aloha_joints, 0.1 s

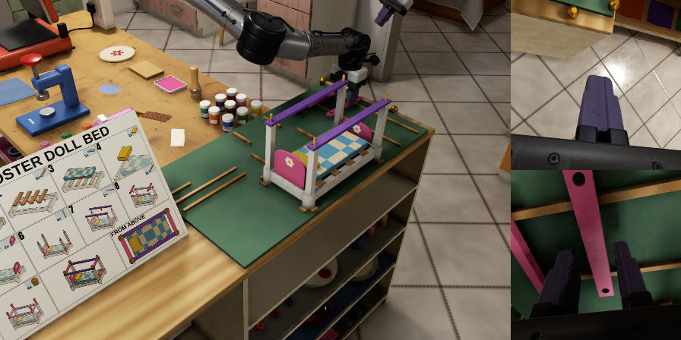R joints 74 -6 -105 83 75 -75 -5, 406 149 55, 0 0 -100, 99 14 0, 35. L joints 84 97 -101 124 120 -67 -64, 299 384 201, -9 -60 -79, -97 -12 21, 0. Torso joints 411. Base. Camera 1293 -849 817, -63 46 -63, 59 81 1
[1.473, 1.695, -1.770, 2.170, 2.086, -1.165, -1.110, 0.00, 1.287, -0.104, -1.830, 1.448, 1.309, -1.317, -0.088, 0.37, 0.411, 0.000, 0.000, 0.000]

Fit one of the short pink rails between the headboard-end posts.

[1.473, 1.694, -1.770, 2.170, 2.086, -1.165, -1.110, 0.00, 1.251, -0.111, -1.850, 1.410, 1.282, -1.291, -0.104, 0.37, 0.411, 0.000, 0.000, 0.000]
